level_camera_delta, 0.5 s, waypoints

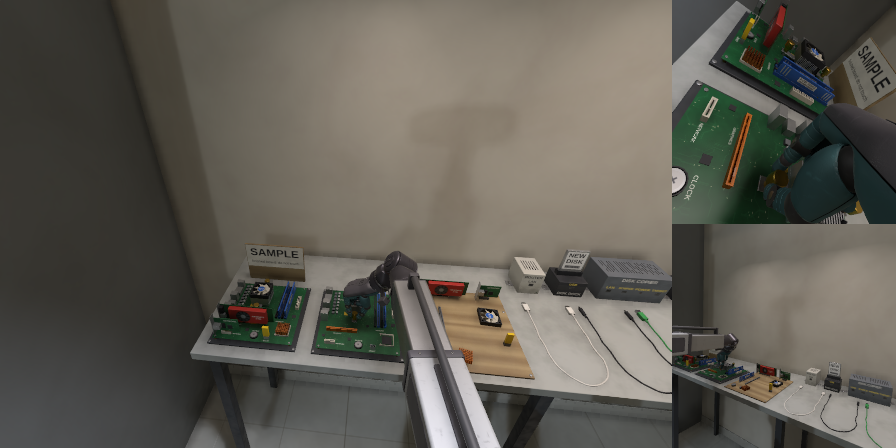R 56 736 693, -2 100 -1, -92 -1 39, 0, tips 16 34 123, 19 60 122, 6 34 81, -8 31 74, -18 32 65. Base. Camera 782, 0 52 85, 100 0 0

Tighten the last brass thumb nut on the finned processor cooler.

R500500500500500500506t497495499i500506500m501500499r500500500l500500500 B500500500
